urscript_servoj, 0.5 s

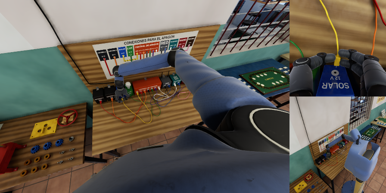R joints 74 22 -101 90 -68 -13 66, 726 -1 35, -1 9 -100, 0 100 9, 7, tips 0 -17 158, 15 10 160, -15 15 160. Torso joints 873. Base. Head -20 54. Camera 127 -30 878, 55 -20 -81, -34 -94 0
servoj([1.2898, 0.3848, -1.7612, 1.5726, -1.1939, -0.2245, 1.1564])
rq_move(243)
set_thumb([0.000, -0.017, 0.158])
set_index([0.015, 0.010, 0.160])
set_middle([-0.015, 0.015, 0.160])
set_torso([0.873])
set_base([0.000, 0.000, 0.0000])
set_head([-0.3492, 0.9438])

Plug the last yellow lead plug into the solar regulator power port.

servoj([1.3006, 0.3629, -1.7658, 1.5330, -1.2160, -0.2179, 1.1483])
rq_move(255)
set_thumb([0.000, -0.010, 0.155])
set_index([0.015, 0.004, 0.157])
set_middle([-0.015, 0.008, 0.158])
set_base([0.000, 0.000, 0.0003])
